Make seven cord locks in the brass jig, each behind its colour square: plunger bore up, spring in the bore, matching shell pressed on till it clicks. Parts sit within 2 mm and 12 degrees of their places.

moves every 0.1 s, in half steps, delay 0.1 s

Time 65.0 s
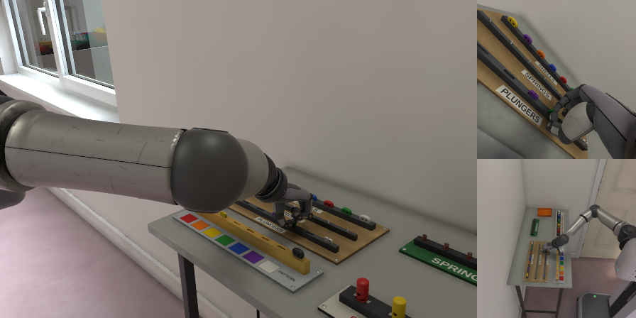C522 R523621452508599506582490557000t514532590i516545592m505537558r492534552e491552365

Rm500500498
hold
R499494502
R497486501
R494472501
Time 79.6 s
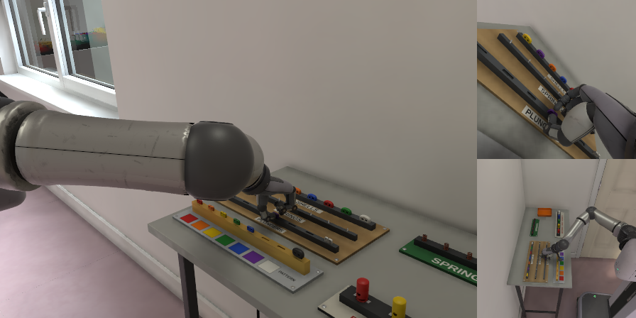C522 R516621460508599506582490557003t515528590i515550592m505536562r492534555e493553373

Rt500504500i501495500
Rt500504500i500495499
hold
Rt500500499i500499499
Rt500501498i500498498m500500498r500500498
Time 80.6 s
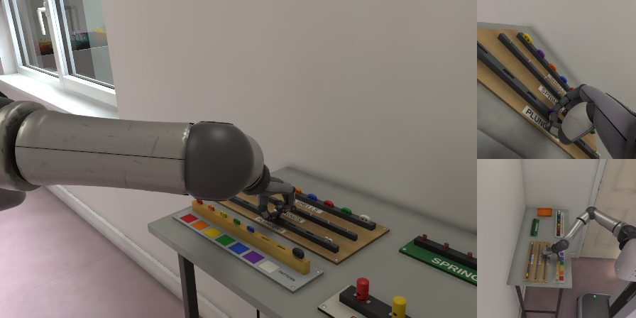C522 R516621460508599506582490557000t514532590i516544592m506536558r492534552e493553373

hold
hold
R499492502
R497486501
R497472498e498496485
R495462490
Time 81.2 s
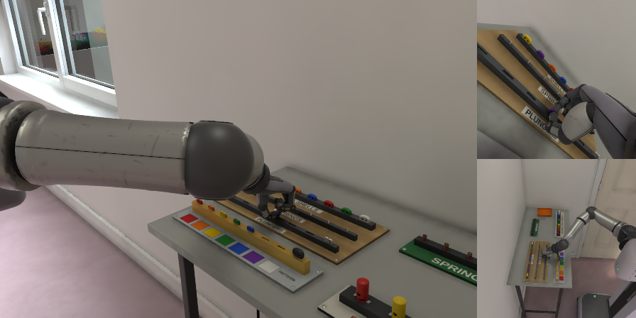C522 R516620460508599506582490557000t514532590i516544592m506536557r492535551e493552372

R490462470
R485472448
R478484418
R473494396
R472500398
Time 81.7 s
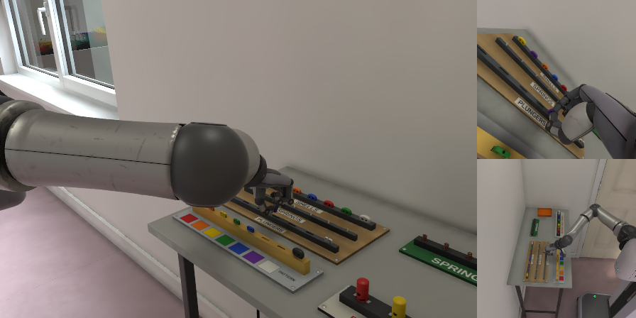C522 R513614447508599506582490557000t514532590i516544592m506536557r492535551e489550359

R475506416
R483512444
R490514470
R496510488
R498504496
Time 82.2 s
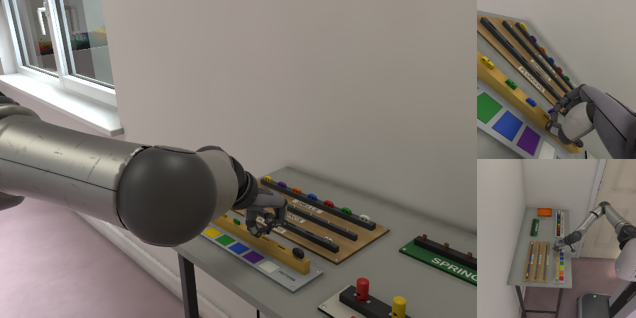C522 R510616435508599506582490557000t514532590i516544592m506536557r492535551e483550347

hold
hold
hold
R499504502
R499510502
R499512502
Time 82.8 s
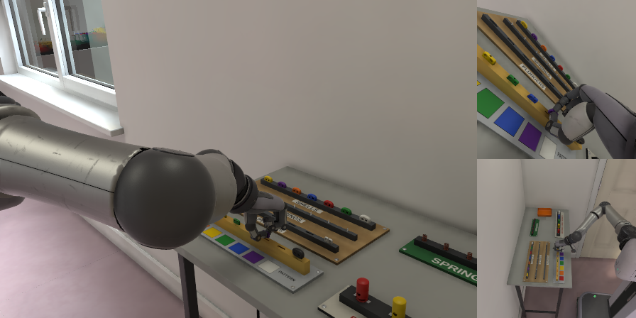C522 R510617435508599506582490557000t514532590i516544592m506536557r492535551e483550347

R499508502
R499504502
hold
hold
Rt501502499i500498499
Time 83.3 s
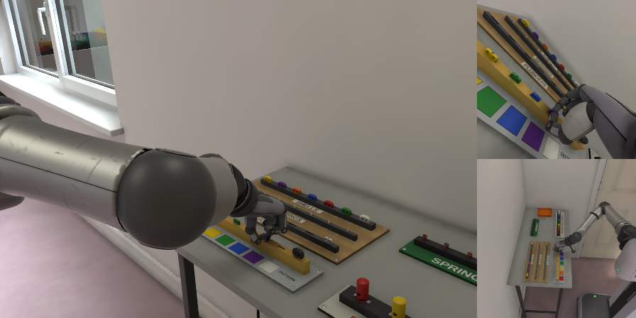C522 R510618435508599506582490557000t514532590i516544592m506536557r492535551e484551348

Rt500501500i500499500
Rt500499500i500501500
Rt500498500i500502500
Rt500496500i500504500
Rt500496500i499504500
Rt500496501
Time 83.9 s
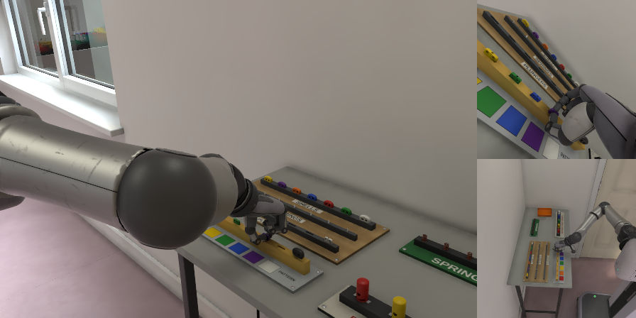C522 R510618435508599506582490557001t514529590i515549592m506536557r492535551e484551348

Rt500496501
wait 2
Rt500497501
R497494501
R500488500
R502482501t500499501i500501500
R509478501t500503500i500502500m500500502r500499502
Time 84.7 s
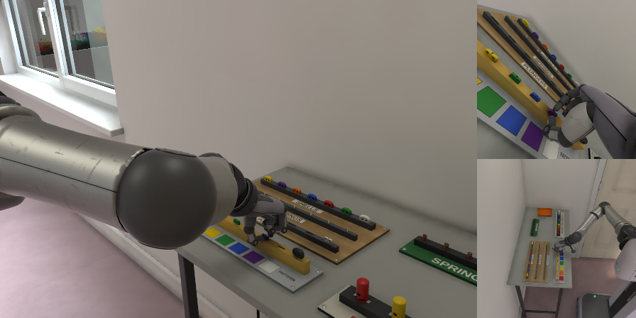C522 R510617435508600506582490557006t514525591i515550592m506536557r492535551e483550347

R522484502m500500504r500499503
R539490501r500499504
R563496501m500500503
R580498500r500500502
R591498498e508502517
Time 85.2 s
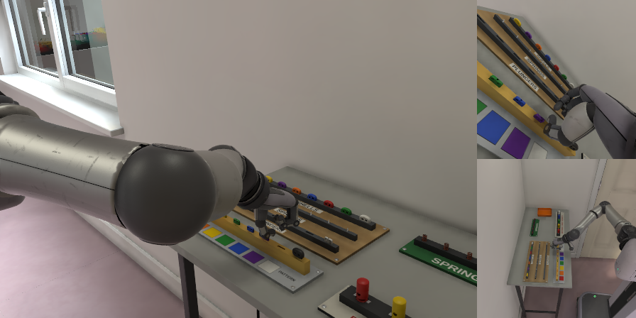C522 R518615435508600506582490557004t514527591i515551592m506536561r492534555e484549348

R593500499
R581502499
R564506500
R542510500
R526514500
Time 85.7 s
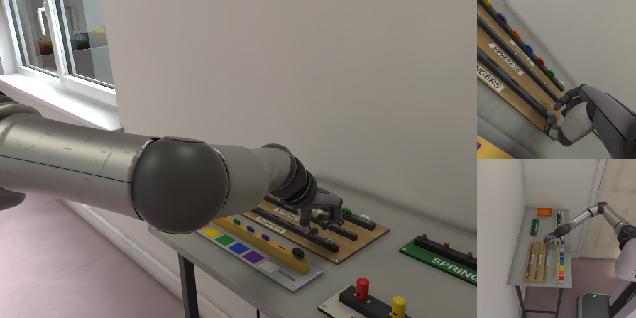C522 R536616435508600506582490557004t514528591i515552592m506536562r492534555e487549353

hold
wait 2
R497500501
hold
hold
R497508501
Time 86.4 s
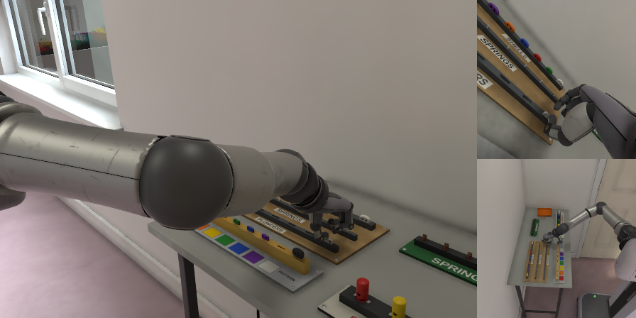C522 R538617435508599506582490557004t514528591i515552592m506536562r492534555e487550354

R497516501
R498520499
R500516500
hold
hold
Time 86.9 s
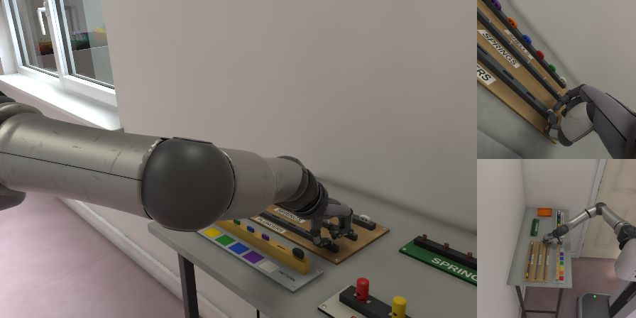C522 R538621434508599506582490557004t514528591i515552592m506536562r492534555e487551355

hold
Rt500504500i500495500
hold
Rt501504500i501495500
Rt501499499i501494499
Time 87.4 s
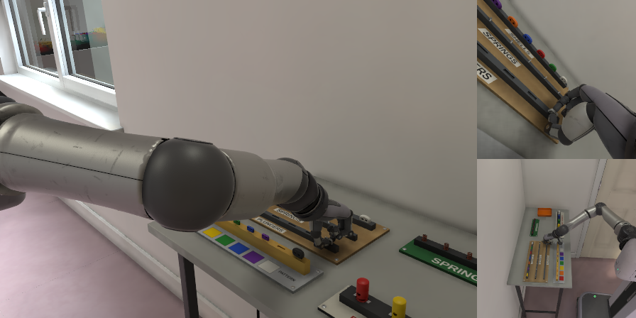C522 R538621434508599506582490557000t514529591i515547592m506536562r492534555e487551355

Rt500501499i500499499
Rt500502498i500498498m500500499r500500498
Rm500500498
Rt501504498m500500497r500500497
Ri500499500
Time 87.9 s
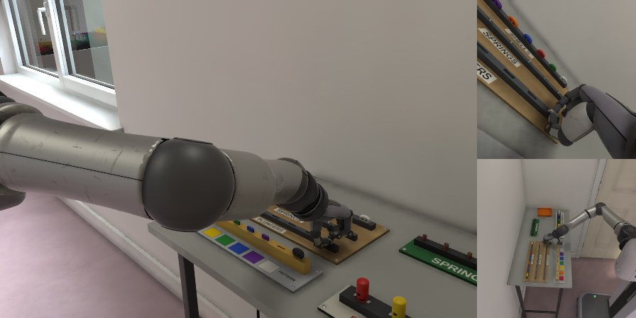C522 R538621434508599506582490557000t514529591i516544590m506536560r492534553e487551355

Rm500500497r500500498
Rr500501498
hold
hold
R499492502
R499486502
